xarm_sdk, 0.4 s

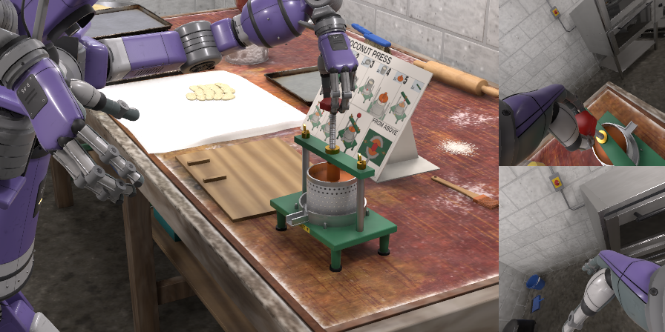R 302 -459 1324, 72 32 -61, 12 -93 -34, 96, tips 15 -12 123, 21 106 124, 4 106 125, -13 107 122. L 584 268 1119, 0 0 -100, -29 96 0, 44, tips 16 -17 124, 24 -75 126, 7 -76 125, -10 -42 56. Base. Camera 470 -1335 1678, -3 92 -40, 100 3 -3
right.set_servo_cartesian([302.0, -459.0, 1324.1, -151.2, -45.6, -13.9])
right.set_gripper_position(850)
right.move_thumb(14.9, -12.0, 123.1)
right.move_index(21.1, 105.6, 124.2)
right.move_middle(3.9, 106.3, 125.3)
right.move_ring(-12.5, 106.7, 121.6)
left.set_servo_cartesian([584.0, 268.2, 1118.9, 179.9, 0.1, -163.1])
left.set_gripper_position(390)
left.move_thumb(16.3, -16.6, 124.2)
left.move_index(23.7, -75.4, 125.5)
left.move_middle(6.6, -75.8, 125.1)
left.move_ring(-9.9, -42.2, 56.5)
base.move(0.0, 0.0, 0.0)

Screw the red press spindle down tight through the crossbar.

right.set_servo_cartesian([302.3, -458.2, 1324.3, -151.2, -45.6, -13.9])
left.set_servo_cartesian([584.7, 269.6, 1118.7, 180.2, 0.1, -186.4])
left.set_gripper_position(275)
left.move_thumb(16.5, -16.9, 124.2)
left.move_index(23.4, -74.9, 125.6)
left.move_middle(6.6, -75.7, 125.1)
left.move_ring(-9.9, -41.8, 56.7)
base.move(0.1, -0.1, 0.0)
